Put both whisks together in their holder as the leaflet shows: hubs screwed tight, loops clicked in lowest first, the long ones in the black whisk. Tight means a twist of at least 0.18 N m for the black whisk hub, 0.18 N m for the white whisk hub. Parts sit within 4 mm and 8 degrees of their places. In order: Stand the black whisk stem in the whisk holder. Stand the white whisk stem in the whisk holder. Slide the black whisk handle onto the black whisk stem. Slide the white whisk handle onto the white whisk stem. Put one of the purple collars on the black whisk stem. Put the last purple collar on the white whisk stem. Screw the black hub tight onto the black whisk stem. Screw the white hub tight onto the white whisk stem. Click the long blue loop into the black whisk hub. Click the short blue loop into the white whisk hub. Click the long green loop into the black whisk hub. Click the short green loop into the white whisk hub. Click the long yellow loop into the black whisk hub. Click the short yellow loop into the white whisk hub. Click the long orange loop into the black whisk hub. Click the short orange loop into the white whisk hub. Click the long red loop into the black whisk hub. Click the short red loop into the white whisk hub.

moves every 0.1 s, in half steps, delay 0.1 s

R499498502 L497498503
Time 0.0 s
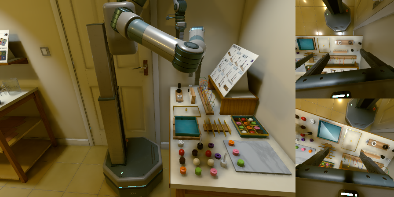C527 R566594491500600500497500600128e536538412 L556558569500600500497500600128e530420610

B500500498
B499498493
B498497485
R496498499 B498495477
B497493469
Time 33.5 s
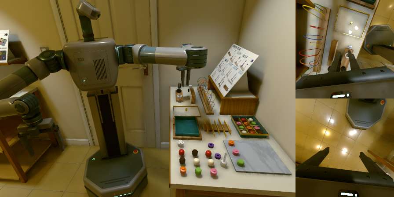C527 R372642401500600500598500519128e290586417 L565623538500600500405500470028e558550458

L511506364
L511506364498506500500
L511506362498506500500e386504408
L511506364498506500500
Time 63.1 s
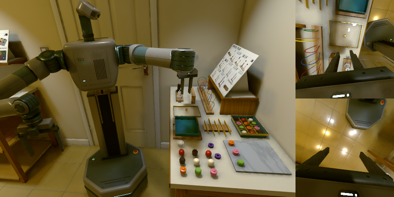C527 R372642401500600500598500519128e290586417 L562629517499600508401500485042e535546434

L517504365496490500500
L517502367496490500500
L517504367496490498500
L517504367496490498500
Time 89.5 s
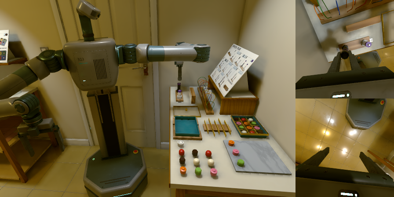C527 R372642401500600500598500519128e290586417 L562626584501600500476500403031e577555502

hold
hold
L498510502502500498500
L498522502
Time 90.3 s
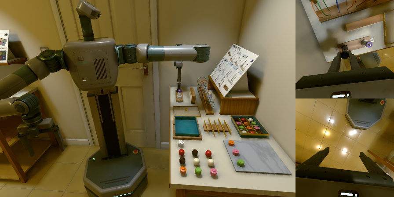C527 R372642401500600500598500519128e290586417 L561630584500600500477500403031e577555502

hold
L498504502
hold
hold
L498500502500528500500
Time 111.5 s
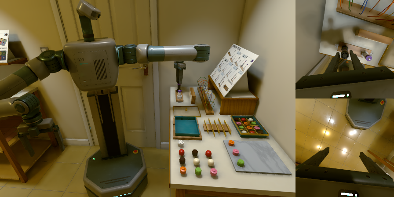C527 R372642401500600500598500519128e290587417 L561633584500600500539500408042e577554502

L498498502500366498500e500498498
L498498502500370500500
L498498502500390500500
L498498502500418500500
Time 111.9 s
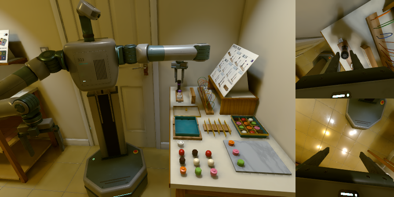C527 R372642401500600500598500519128e290587417 L561633584500600501593500464042e577554503

L498498502500452500500
hold
hold
hold
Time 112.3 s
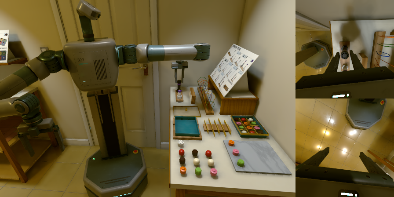C527 R372642401500600500598500519128e290587417 L561633585500600501600500501042e577553503

hold
L498498502500500498460
L498498502500500498460
L498498502500500500469
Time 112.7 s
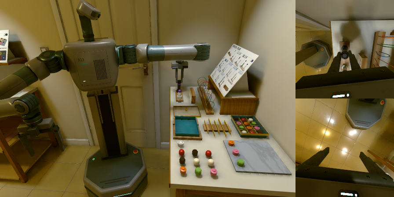C527 R372642401500600500598500519128e290587417 L561633585500600501600500502030e577553502

hold
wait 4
L496498502
hold
hold
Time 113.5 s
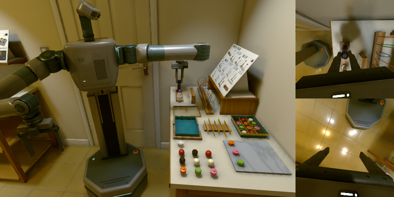C527 R372642401500600500598500519128e290587417 L561633585500600501600500502030e577553502

L496500502500532500500
L496500502500564500500
Re500500502 L496502502500600500500e500508498
L498502502500618502500
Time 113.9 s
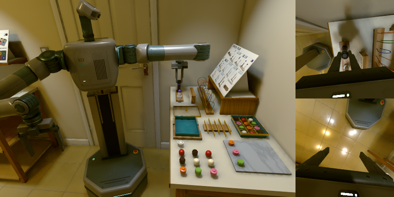C527 R372642401500600500598500519128e290587417 L561633585501600501599499486030e577553503

L498502502500628502500
L498502502500632502500
L496502502500632502500
L496500502502632502500e498508494
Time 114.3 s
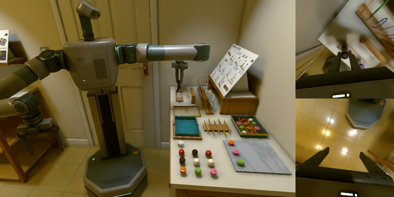C527 R372642401500600500598500519128e290587418 L561633584501600500564499423030e577554503

L496500502502632502500
L496502502502634502500
L496502502502634502500e498508494
L496502502502634502500
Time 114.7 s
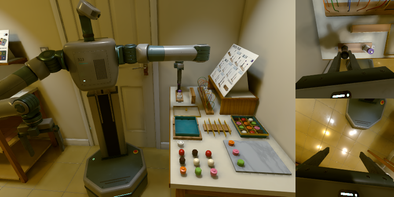C527 R372642401500600500598500519128e290587417 L561633584501600500490500401030e577555503

L496502502502632502500
L496502502502632500500
L496502504500632500500e500508496
Re502494498 L496500504500634500500
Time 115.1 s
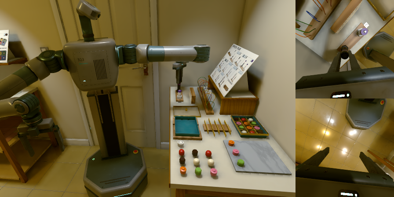C527 R372642401500600500598500519128e290587417 L561633584500600500422500438030e577556502

L498502504502634502500e499512492
L498502502502634502500
L498502502502632502500
L498502502502628500500
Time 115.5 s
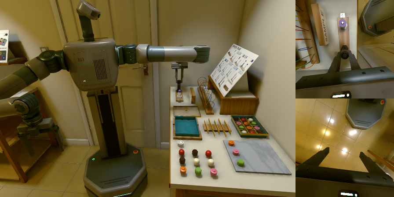C527 R372642401500600500598500519128e290587417 L561633584500600500401500513030e577557502

L496500504500606500500e498512498
L498500504500580500500
L498500502500546502500
L498500502
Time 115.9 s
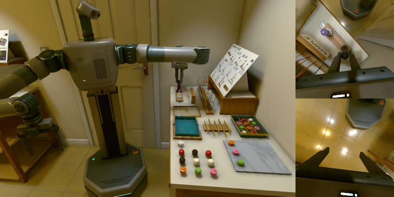C527 R372641401500600500598500519128e290586418 L561633584501600500429500571030e577558502

hold
hold
L498500502500492500500
L498500502500482500500
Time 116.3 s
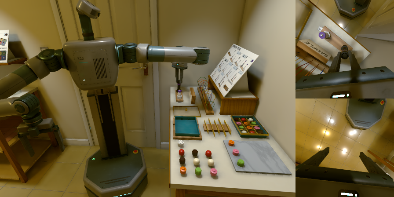C527 R372642401500600500598500519128e290586418 L561633584500600500436500576030e577559502

L498498502500480500500
L498498502500488500512
hold
hold
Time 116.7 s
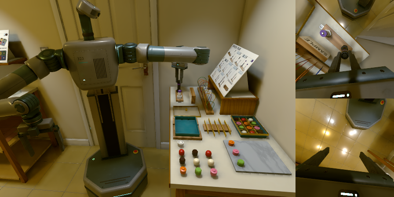C527 R372642401500600500598500519128e290586418 L561633584500600500429500571035e577558502

hold
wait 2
L498476502
L498454498500498500503
L496432474500496500500
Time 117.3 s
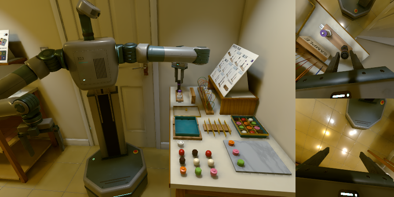C527 R372642401500600500598500519128e290586418 L561633584500600500429500570042e577558502

L496430444500492500500
L494450409500486500500
L494478385500482500500e464510383
L492498373498482500500e453516365
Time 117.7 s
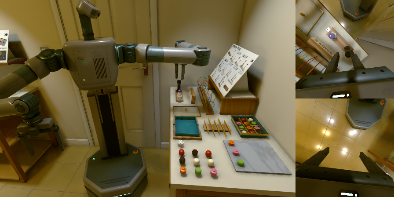C527 R372642401500600500598500519128e290586418 L560622576500600501426499567045e575558493

L493506369498482500500
L491508371498482500500
L489510371498480500500
L487508371498480500500e413506368
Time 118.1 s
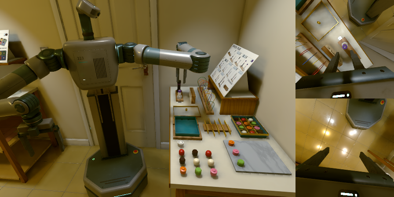C527 R372642401500600500598500519128e290586418 L560622554500600501419500559045e565560470

L487508371498480500500
L487508369498482500500
L485510371498482500500
L483510371498482500500e371500385
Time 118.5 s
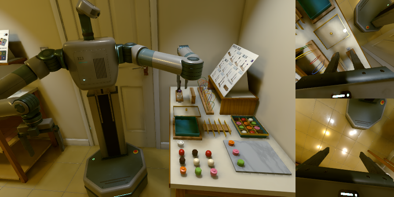C527 R372642401500600500598500519128e290586418 L558624531500600501412500548045e549561447

L483508371498480500500e366502399
L483508371500480500500
L481508370500480500500
L481510370498482500500
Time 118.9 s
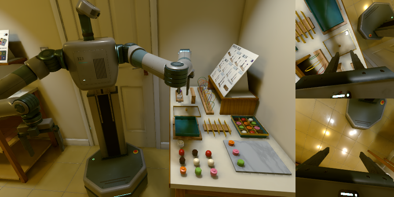C527 R372642401500600500598500519128e290586418 L555626508500600501407500538045e527561429

L479510372498482500500
L479508372498482500500
L479508372498480500500
L477508372498480500500
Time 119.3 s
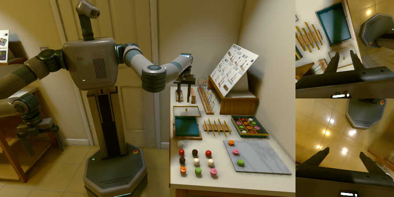C527 R372642401500600500598500519128e290586418 L551628485500600501404500527045e501560417

L475510372498480500500
L475510372498480500500
L472510374498480500500
L472508374498482500500
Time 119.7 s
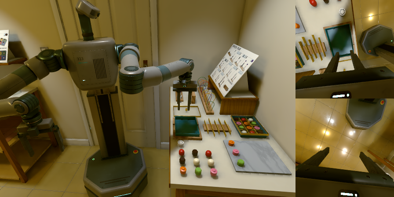C527 R372642401500600500598500519128e290586418 L547629462500600501401500515045e479558413

L470508374498482500500
L470510374498482500500
L470514376498480500500
L472532384498482500500e441500506
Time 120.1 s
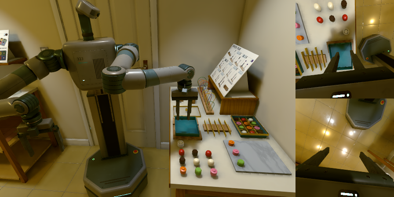C527 R372642401500600500598500519128e290586418 L542631440500600501400500504045e462557413

Re500500500 L477550402498484500500e468470504
L484562437e492462499
L494560470e506478498
L498542494
